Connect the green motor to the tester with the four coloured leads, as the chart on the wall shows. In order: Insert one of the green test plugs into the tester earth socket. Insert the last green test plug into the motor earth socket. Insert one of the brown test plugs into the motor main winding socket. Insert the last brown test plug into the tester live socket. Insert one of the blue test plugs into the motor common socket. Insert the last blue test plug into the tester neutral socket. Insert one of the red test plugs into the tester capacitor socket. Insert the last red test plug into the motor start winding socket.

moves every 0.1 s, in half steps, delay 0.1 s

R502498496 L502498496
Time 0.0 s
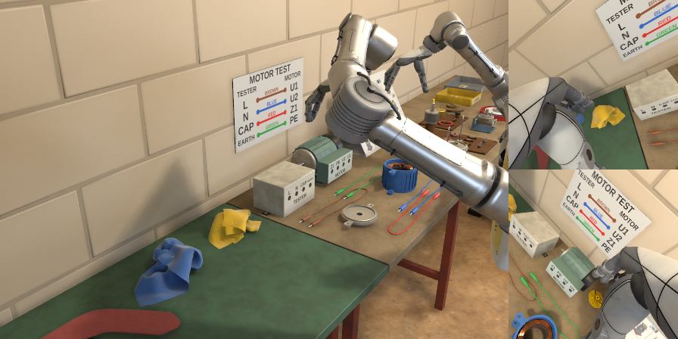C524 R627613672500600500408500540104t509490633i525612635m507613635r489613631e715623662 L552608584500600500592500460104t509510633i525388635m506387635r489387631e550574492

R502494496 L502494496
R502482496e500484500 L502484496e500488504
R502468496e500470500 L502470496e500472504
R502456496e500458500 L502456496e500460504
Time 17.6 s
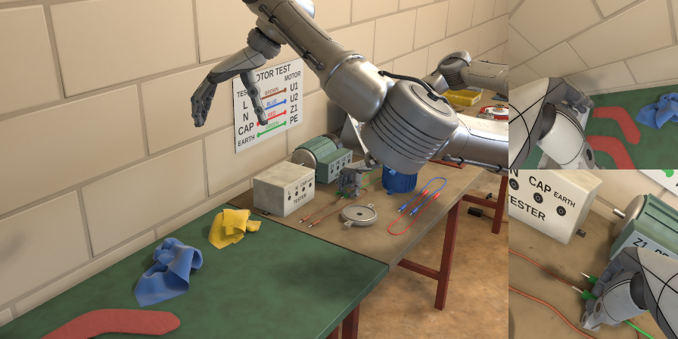C524 R580702651491599492429499570000t519546622i518569623m507547577r489544569e666597661 L487576492500600500600500492104t509510633i525388635m506387635r489387631e552556418

Rt499496500i500498500m500500501r500500501
Rt498489500i500500501m500500502r500500502
Rt498488500
Ri500501501m500500502
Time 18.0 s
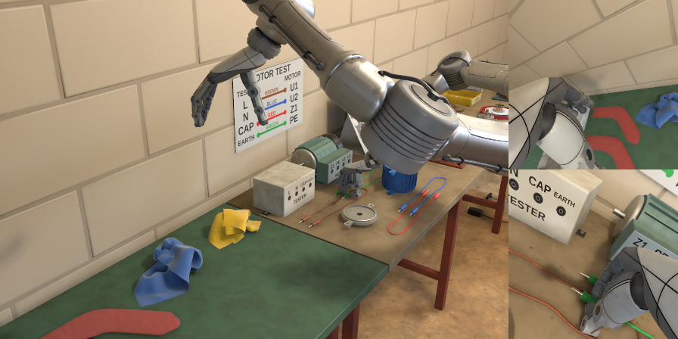C524 R580702651491599492429499570003t518539622i518568623m507547579r489544570e666597661 L487576492500600500600500492104t509510633i525388635m506387635r489387631e552556418

hold
R502502501
R499506504
R499506504t501503500i500497500
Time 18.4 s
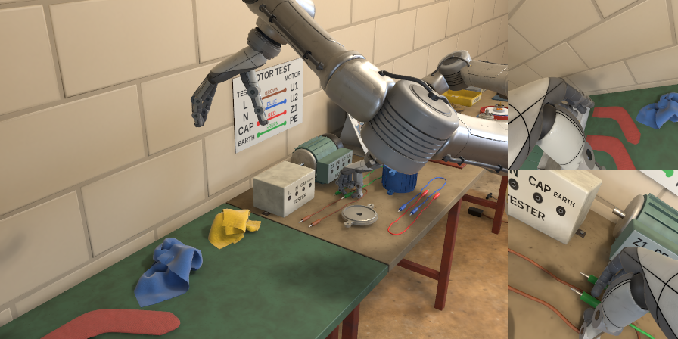C524 R580702651491599492429499570009t517533622i518568624m507547580r489544571e666597661 L487576492500600500600500492104t509510633i525388635m506387635r489387631e552556418

R502506501498500499500t501505500i500496500
R502506501i500496500
Rt501505500i501496501
Rt501505500i500497501
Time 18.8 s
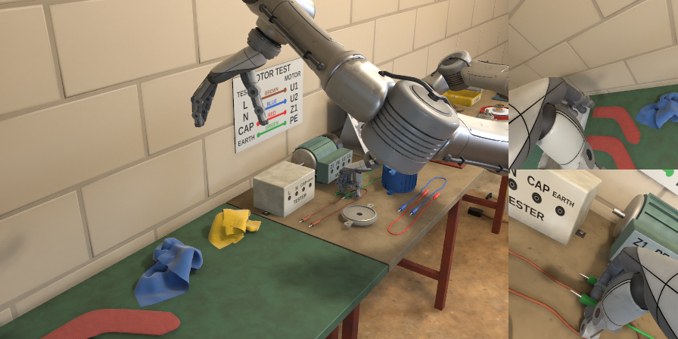C524 R579703651491599492429499570002t517537622i519563623m507547580r489544571e665597661 L487576492500600500600500492104t509510633i525388635m506387635r489387631e552556418

Rt501506498i501496498
Rt502520491i503483490m500500497r500500498
Rt504531483i506472481r500500497
Rt504533482i506469478m500500496r500500497
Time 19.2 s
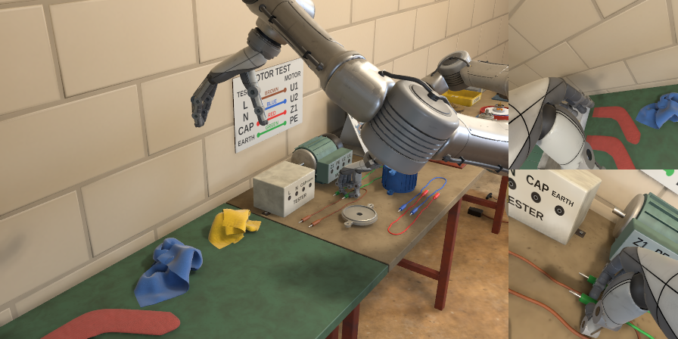C524 R579703652491599492429500570000t518541621i521562623m507547578r489544570e665597661 L487576492500600500600500492104t509510633i525388635m506387635r489387631e552556418

Rt504532483m500500497r500500497
Rt504532482m500500497r500500497
Rt504532482m500500497r500501497
Rt504532482m500500497r500501497
